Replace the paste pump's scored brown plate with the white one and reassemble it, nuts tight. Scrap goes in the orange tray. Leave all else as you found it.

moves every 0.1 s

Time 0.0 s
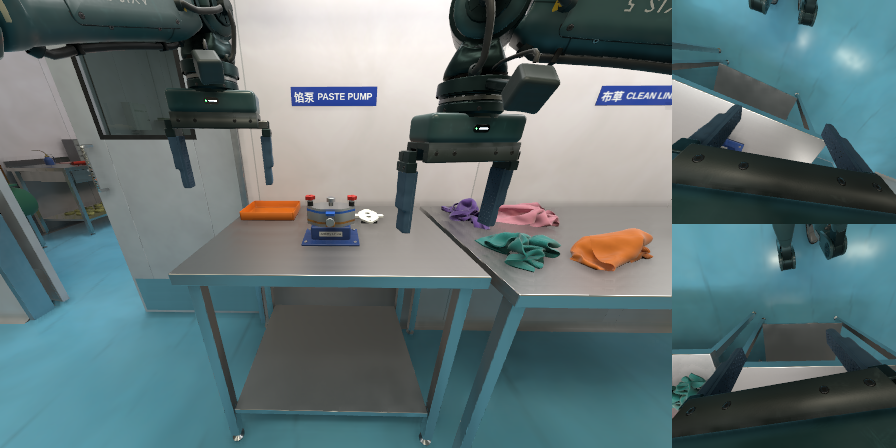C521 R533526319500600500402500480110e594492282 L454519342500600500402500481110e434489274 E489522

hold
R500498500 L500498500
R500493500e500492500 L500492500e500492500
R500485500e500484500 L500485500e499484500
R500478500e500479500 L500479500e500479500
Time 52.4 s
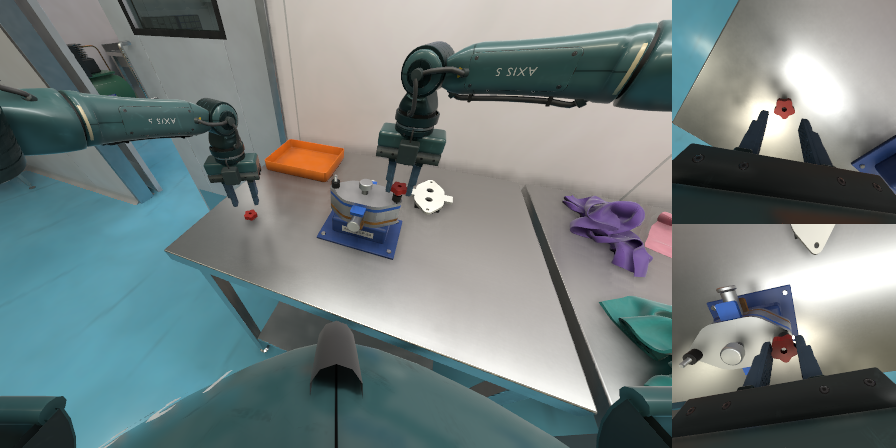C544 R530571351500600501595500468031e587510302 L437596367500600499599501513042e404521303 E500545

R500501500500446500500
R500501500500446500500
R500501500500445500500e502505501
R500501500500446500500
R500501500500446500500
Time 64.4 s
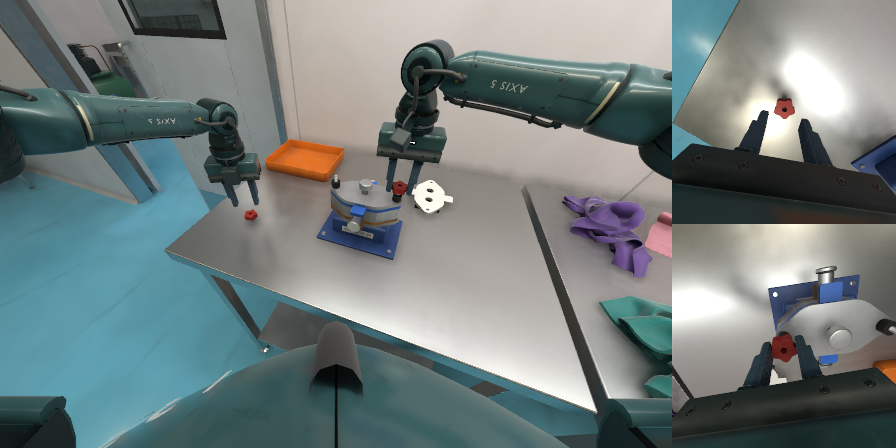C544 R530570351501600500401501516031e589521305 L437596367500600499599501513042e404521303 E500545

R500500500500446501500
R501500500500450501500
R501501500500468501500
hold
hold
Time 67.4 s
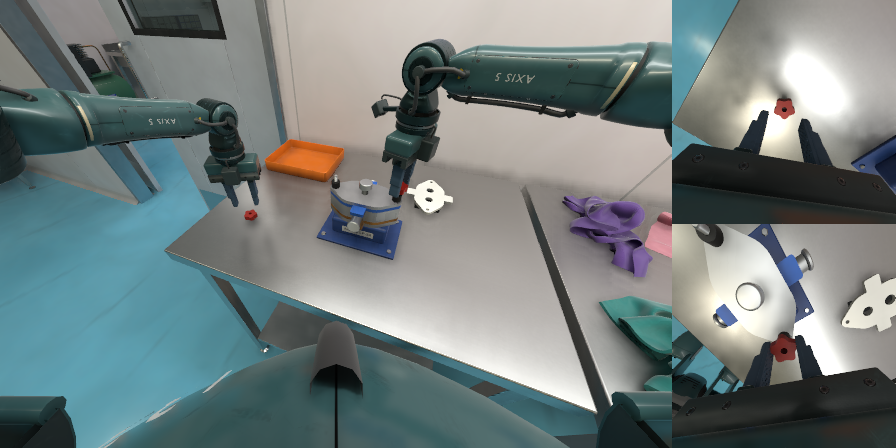C544 R530570351500600500555500583031e588516303 L437596367500600499599501513042e404522303 E500545

R500501500500450500500e501504501
R500501500500450500500
R501501500500450500500
R501501500500450500500
R501501500500451500500
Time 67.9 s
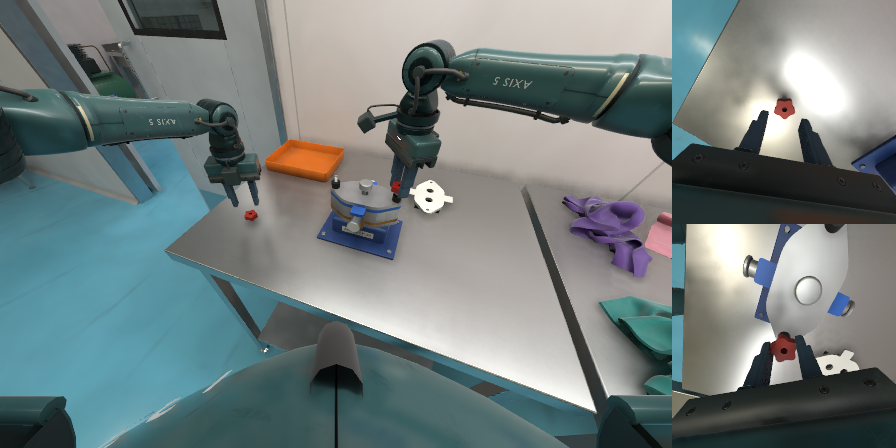C544 R530570350500600500467500594031e589519304 L437596367500600499599501513042e404522303 E500545

R501501500500451500500
R501501500500450500500
R501501500500450500500e501503500
R501501500500451500500
R501501500500451500500
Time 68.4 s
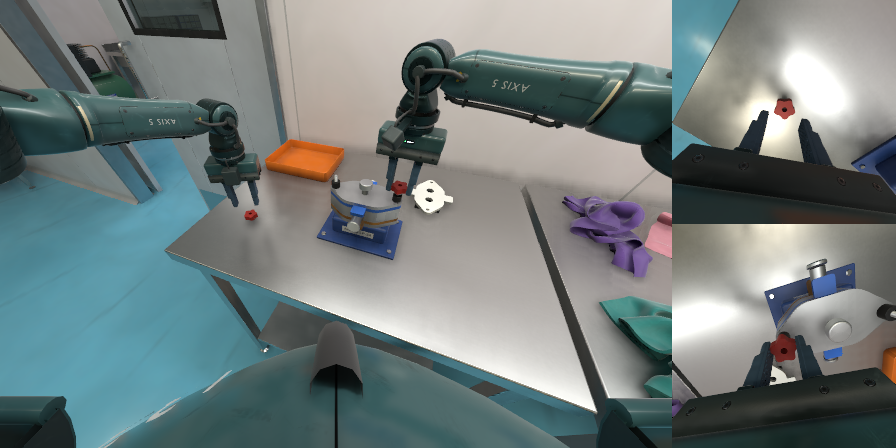C544 R530570350500600500405500531031e589521305 L437596367500600499599501513042e404522303 E500545

R501501500500451500500
R501500500500454500500
R501499500500470500500
R500498500
R500497500
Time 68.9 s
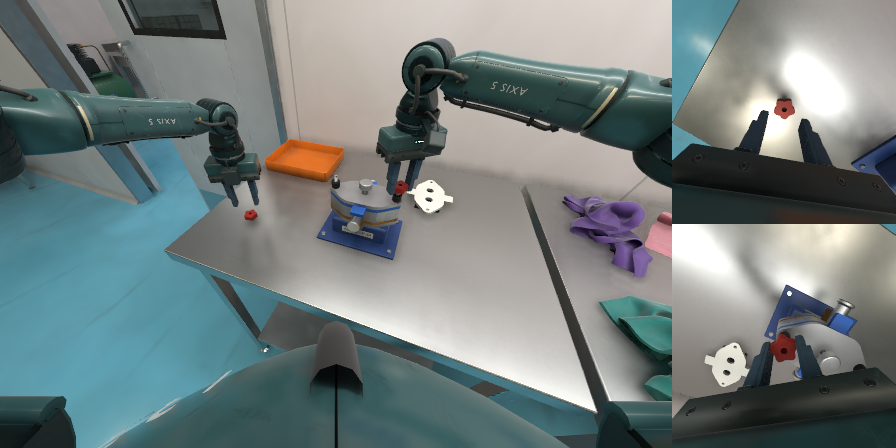C544 R530570350501600500405501469031e589523305 L437596367500600499599501513042e404522303 E500545

R500498500500500500500
hold
hold
R502493500500502500500 L507495500500503500492
R505486500500505500500 L517489499500506500500
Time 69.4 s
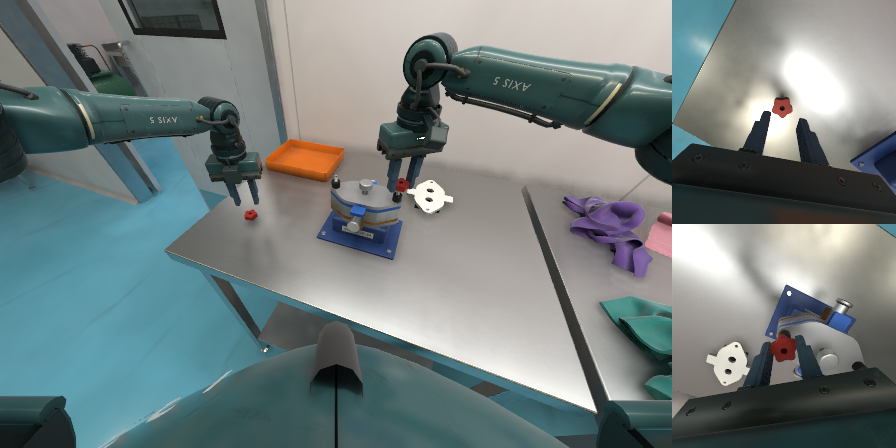C544 R530567350500600500404500471031e589522305 L439595367500600499599500511034e404521303 E500545

R515486498500511500500 L529481498500508500500
R526492496500515500500e518494488 L536475497500509500500
R537501494500517500500e526498483 L541472497500509500500
R543508493500518500500 L543471496500509500500
R544517493499518500500 L543471496500509500500
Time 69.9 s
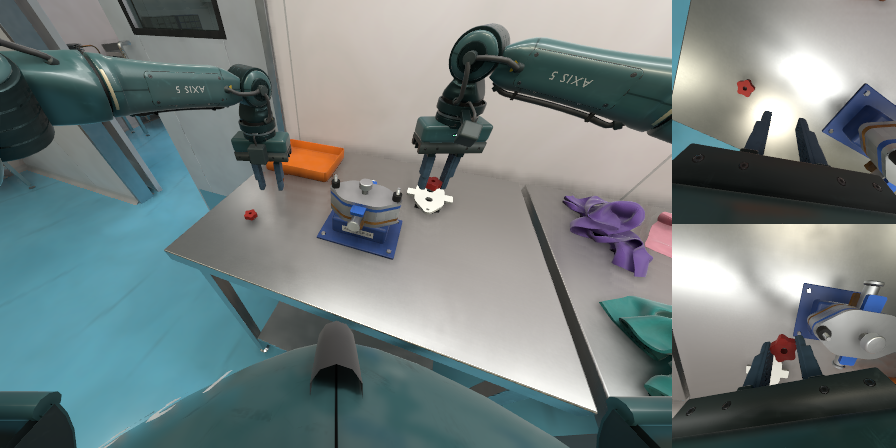C544 R548567348500600500400500500031e600521298 L459581366499600500600501494034e414515306 E500545

R542523494499517500500 L543472497500509499500
R542526494500517499500 L543472497500509499500e532486504
R541525494500517499500 L543473496500509500500e534488503
R541525493500518500500 L546476496500510500500e537493503
R542526493500518500500 L547482496500510500500
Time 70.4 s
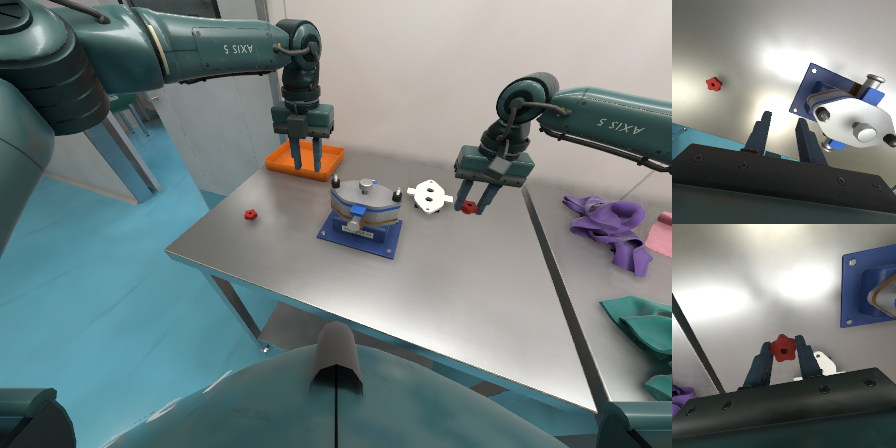C544 R570580345500600499405500532031e614528286 L483567364500600500597500477034e431509308 E500545

R542526493500517499500 L542488497500509500500
R541525493500517499500 L535493497500508500500
R541525494500518500500 L522501499500507499500
R541525494500518500500e512506480 L511507499500505499500
R535524494500517499500 L503506500
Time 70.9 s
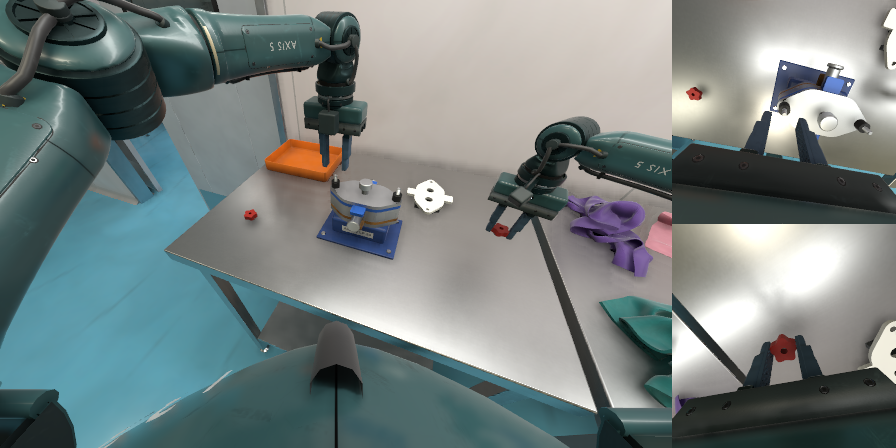C544 R592594341500600499421500561031e622534275 L496566363500600499594500465034e444511309 E500545

R527522496500516499500 L501502500500501500500
R517519497500513500500
R508512499500509500500
R502506500500505500500
hold
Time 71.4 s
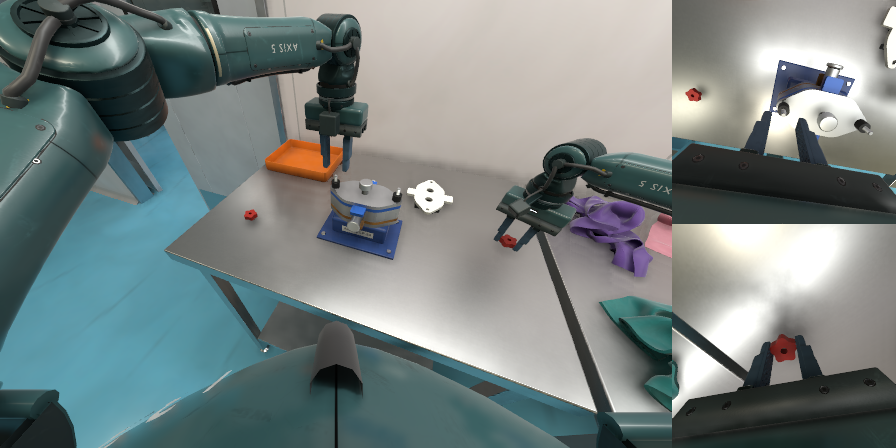C544 R598602341500600499433501574031e624536272 L496566363500600500593500464034e445511309 E500545

hold
hold
R499506499 L499509500
R498512499 L499517500
R499512499 L500523500
R500507500 L500524499
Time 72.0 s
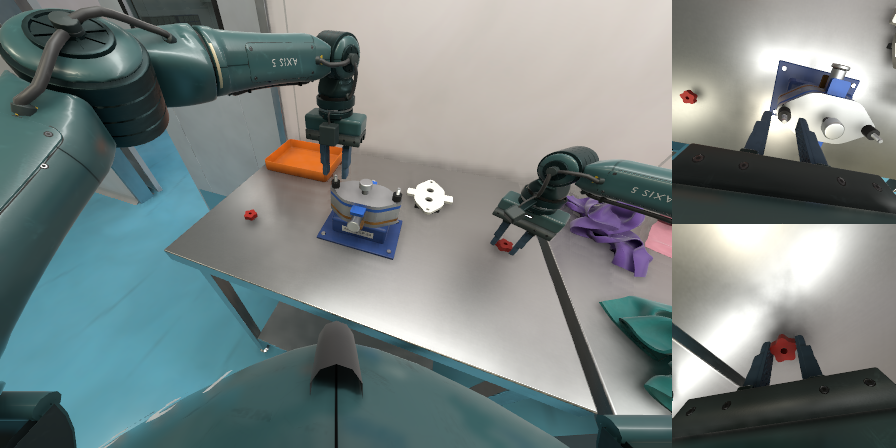C544 R598605340500600499433501574031e624537272 L496572363500600500593500464034e443514310 E500545

R500503500 L500519499
L500512500501500500500
hold
hold
L500500500
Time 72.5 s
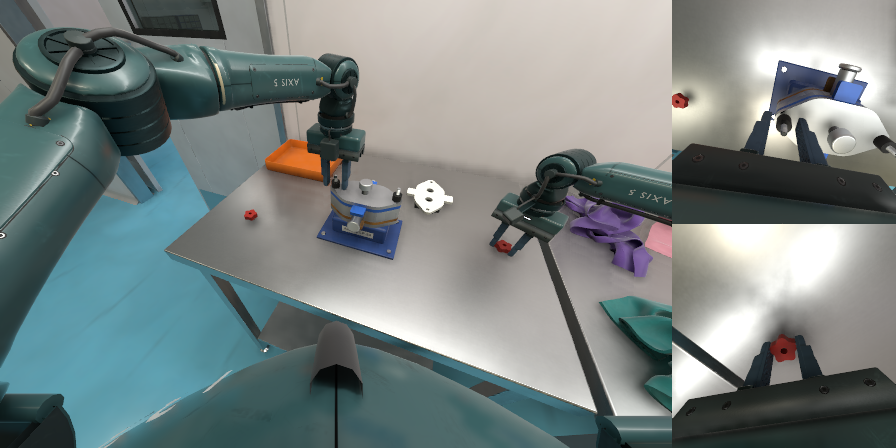C544 R598606340500600499433501574031e624538272 L496578363500600500593500464034e442516311 E500545

R500500500500500500511 L500500500500500500466
hold
hold
hold
hold
hold
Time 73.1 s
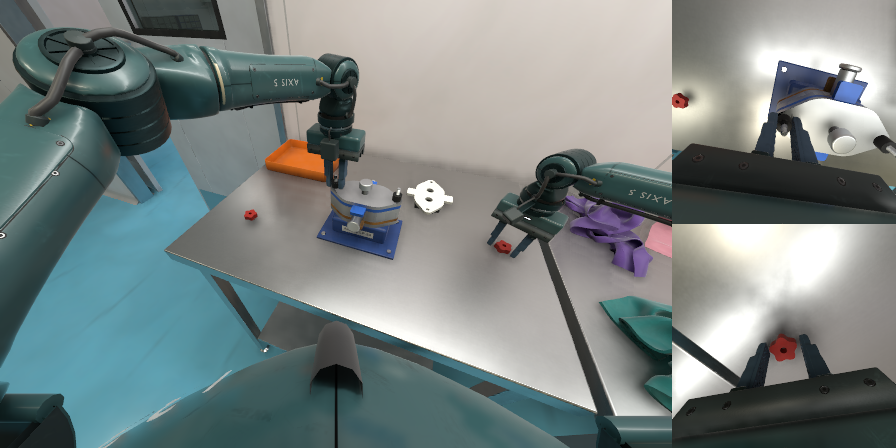C544 R598606340500600499433501574042e624538272 L496578363500600500593500464019e442516311 E500545

R500498500 L500498500
R500495500 L500494500
R500489500500502500500 L500486500
R500484500500504500500 L500479500
R500481500500508500500 L500477500
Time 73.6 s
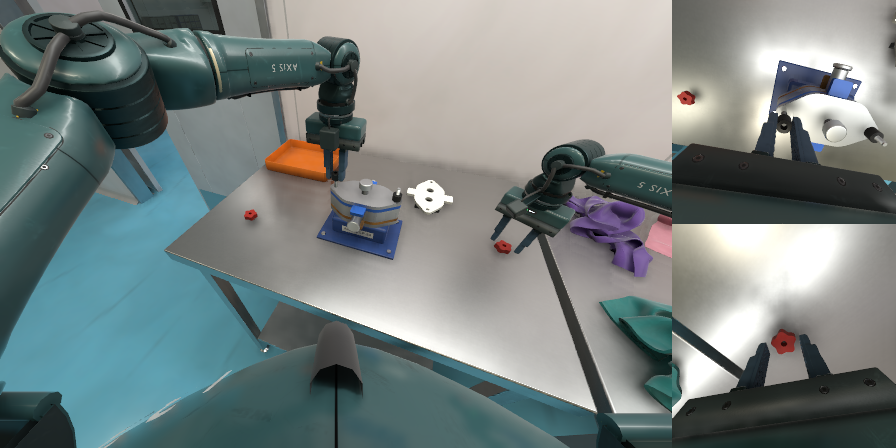C544 R598601340500600499436501577042e624537272 L496571363500600500593500464019e443514310 E500545

R500481500500514500500 L500480500
R500483500500516500500 L500487500
R500488501500513500500 L500494500
R500493501500508500500
hold
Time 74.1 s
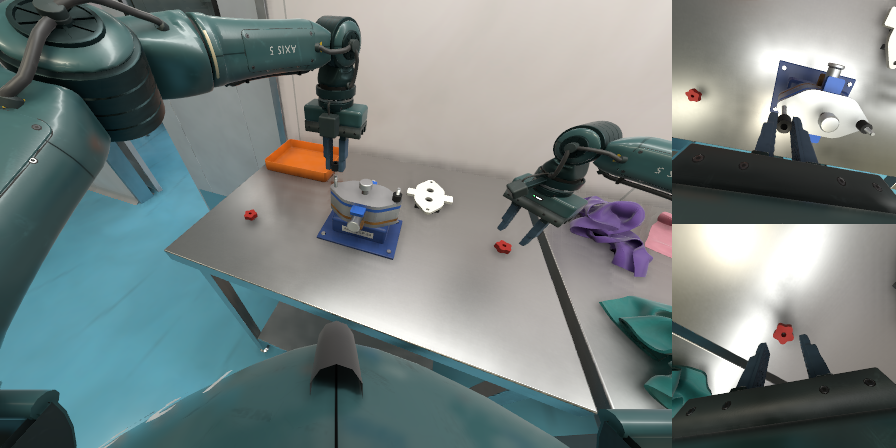C544 R598594340499600499454501589042e624535271 L496567363500600500593500464019e444511309 E500545

hold
hold
R492496501500505500492 L490501498
R483491503500511499500 L477502495
R471485505501515499500 L462504492
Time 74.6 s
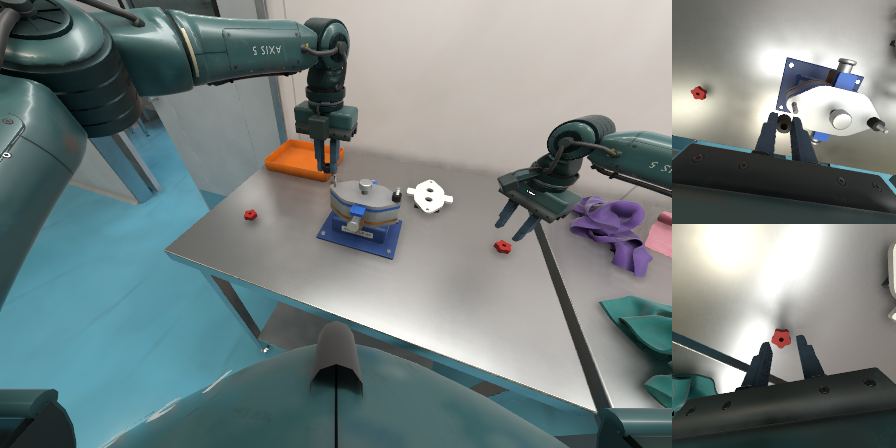C544 R593592341500600499464501593034e623534273 L490568362500600500593500464019e438510309 E500545

R463481506501518500500e490489517 L453508490
R458479506500519500500 L451517489e452497491
R456477507500519500500 L452526489
R456477507500519500500 L454530490
R457478507500519500500 L455530490
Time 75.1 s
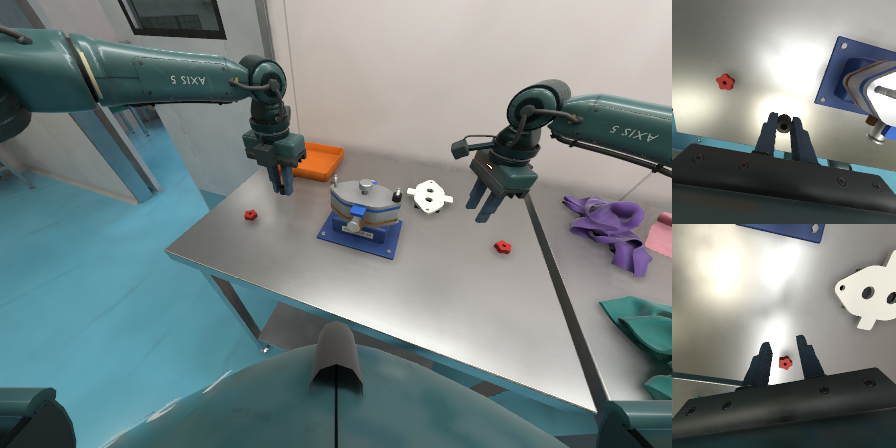C544 R570580344500600499498501600034e616528283 L464579356500600500593500464019e413511304 E500545

R456477507500519501500 L455531490
R455477507500519500500 L454531490
R455478507500519500500 L454531490
R456478507501519500500e472483521 L455530490e470511483
R456478507501519500500 L459530490
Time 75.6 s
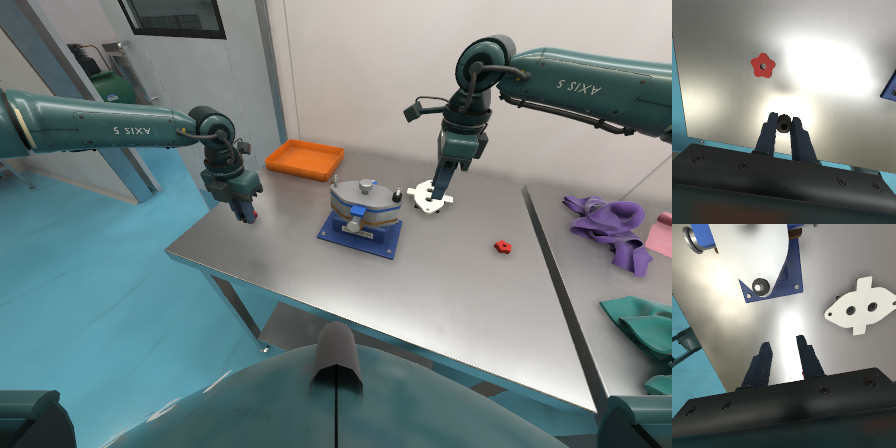C544 R546567348500600500533500594034e602521296 L440596350500600500593500464019e394518296 E500545

R457480507500519500500 L465527492
R462486506500518501500 L478522495
R469492505500518501500 L490516498
R481500503500515500500 L497508500
R491506501501510500500
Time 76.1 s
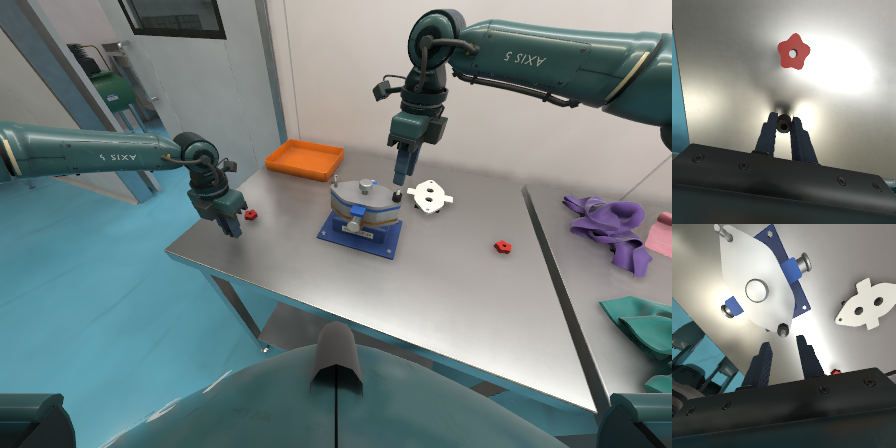C544 R530563350501600500560500580034e589516304 L432605348500600500593500464019e388523292 E500545

R497506500501505500500 L500500500
hold
hold
hold
R500508500 L500507500
R501517500 L501513500
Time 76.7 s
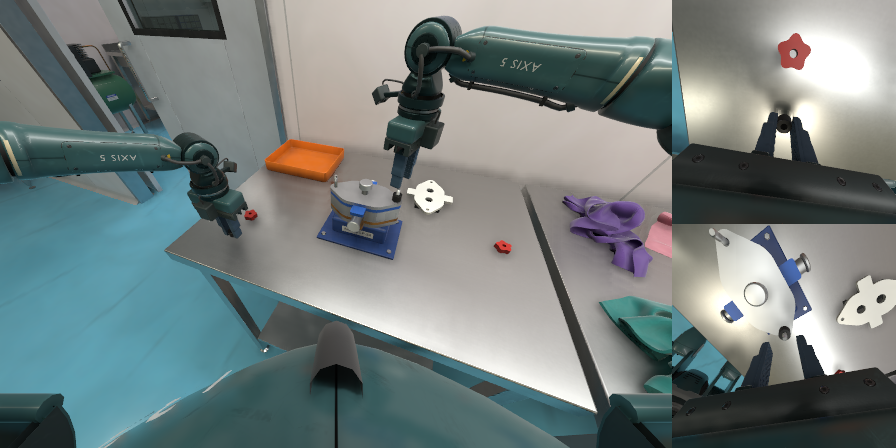C544 R530565350500600501562499578034e588517304 L432606348500600500593500464019e388523293 E500545

R501524500500500501500 L501512500
R501525500 L500507501
R500520499
R500512500
R500505500 L500501500
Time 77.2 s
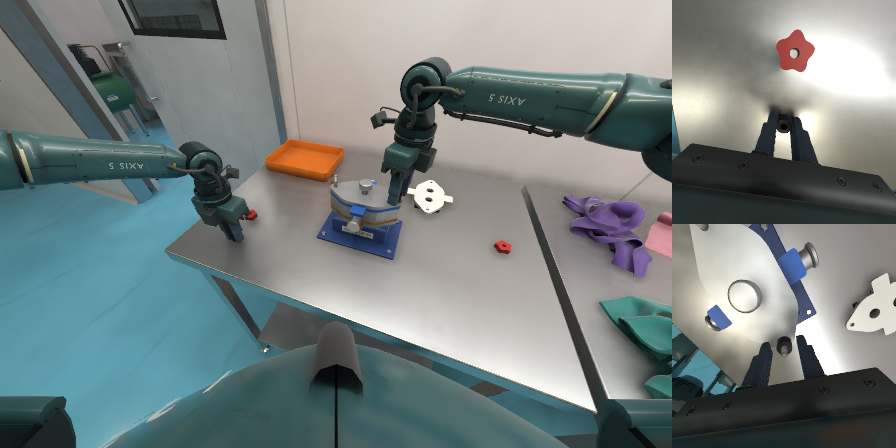C544 R530576350500600501562500578034e590522305 L432609348500600500593500464019e389525294 E500545

R500502500
hold
R500500500500499500466 L500501500500500500515
hold
hold
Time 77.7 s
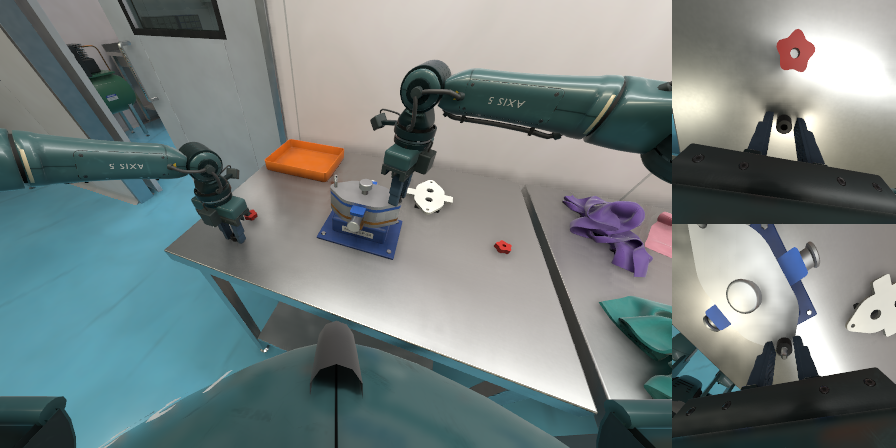C544 R530576350499600501561500579021e590522304 L432609348500600500593500464033e389525294 E500545

hold
hold
hold
R500499500 L500498500
R500495500 L500488500
R500490500 L500477500
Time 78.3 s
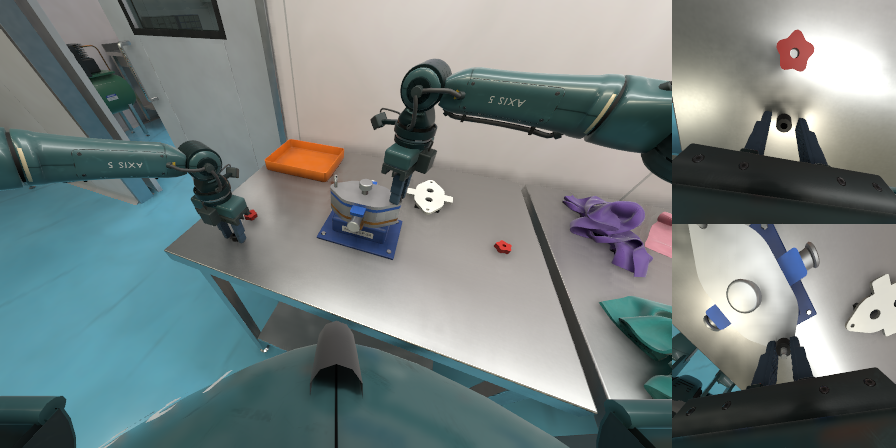C544 R530575350500600501561500579018e590522304 L432607348500600500593500464034e389524293 E500545

R500483500e497489499 L500473500
R500478500 L500476499
R500478501 L500485499
R500483501
R500491500
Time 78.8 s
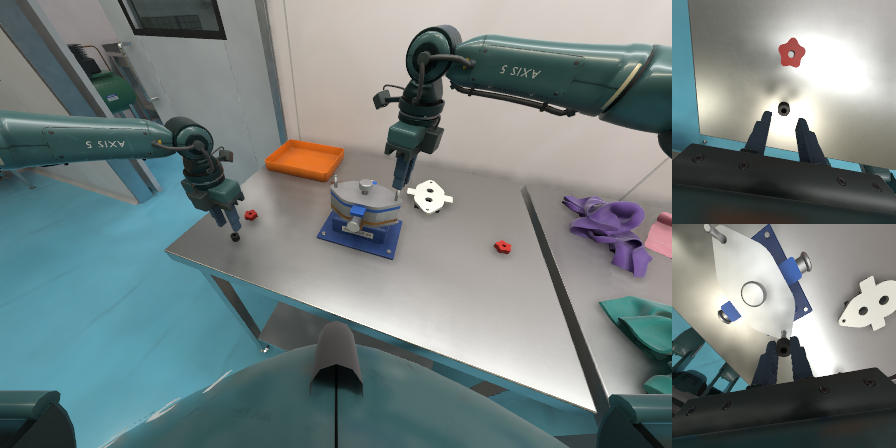C544 R530566350499600501561500579018e589517304 L432598348500600500593500464034e388520291 E500545

hold
R500500500
hold
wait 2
R507500502499506500500
R516501503499512500500
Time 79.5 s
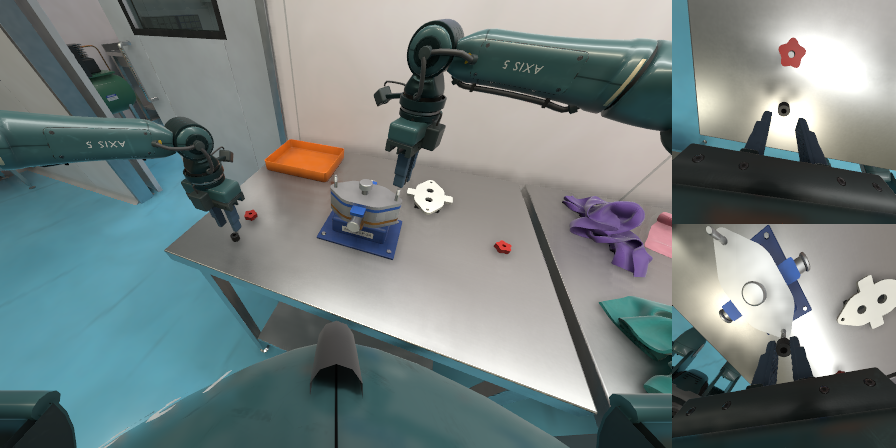C544 R530565350499600501562500578018e589517303 L432598348500600500593500464034e388520291 E500545

R528502505500516500500
R536504507501517500500
R540510508500519500500
R540518508500519499500
R537525507500518499500
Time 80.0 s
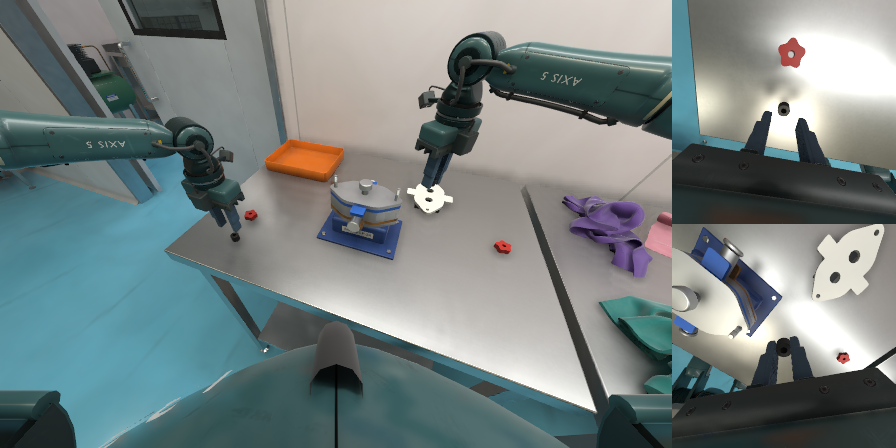C544 R547568354499600500583501555018e599520298 L432598348500600500593500464034e388520291 E500545

R535528507500519500500
R534529507500519500500
R534530506500519500500e512510492
R535529506500519500500
R534528506500518500500
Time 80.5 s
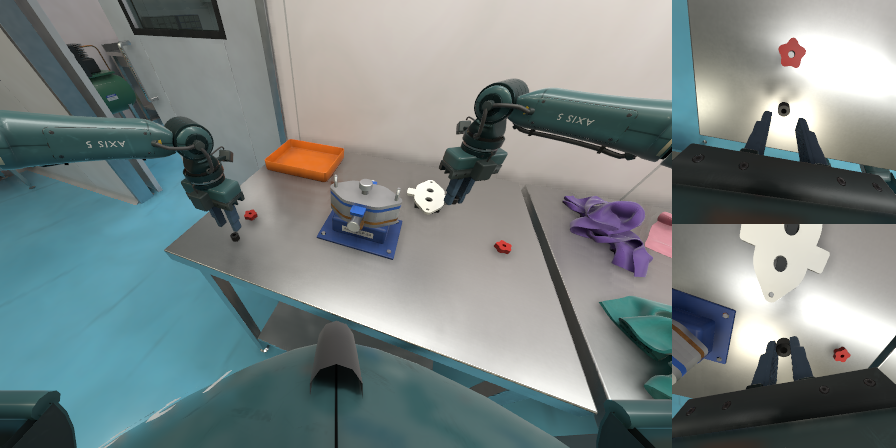C544 R568585358499600500598501519018e607526294 L432598348500600500593500464034e388520291 E500545

R534529507500518500500
R533529506500519499500
R528527505501519499500
R520524504501518500500
R511518502500514500500
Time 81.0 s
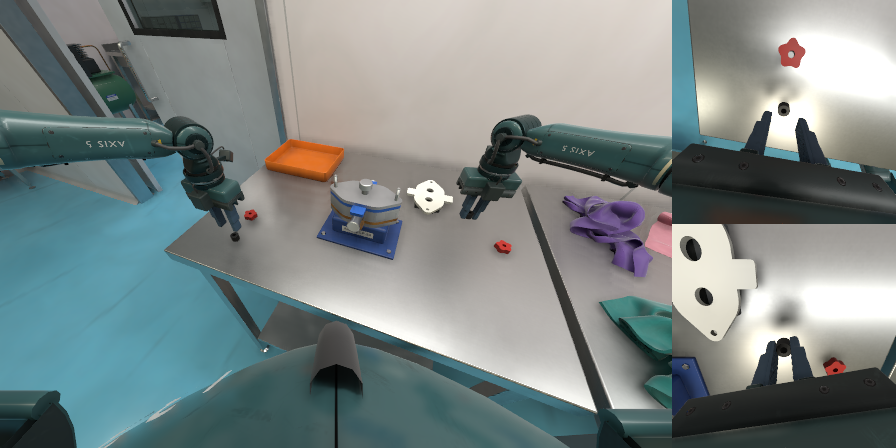C544 R583599361499600501599501485018e610533292 L432598348500600500593500464034e388520291 E500545

R505512501500510500500
hold
R500501500
R500500500500500500500
hold
R500501500
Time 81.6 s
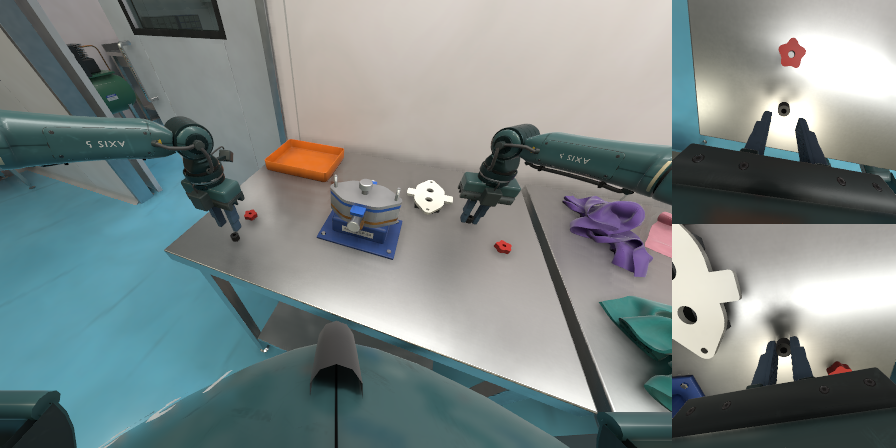C544 R585603362499600501597501476018e610534292 L432598348500600500593500464034e388520291 E500545

R500506499
R500512499500501500500
R500512499
R500508500500500500516
hold
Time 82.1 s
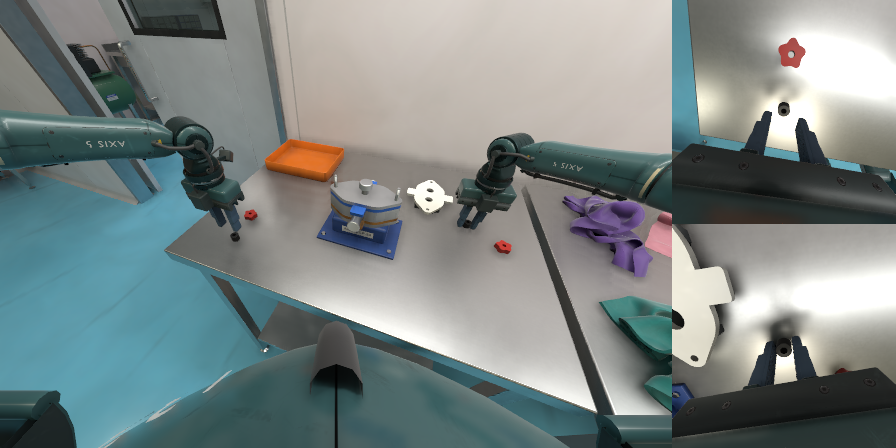C544 R585607362499600501597501475027e610536292 L432598348500600500593500464034e388520291 E500545

R500500500
hold
hold
hold
R499491500
R498481500500500500512
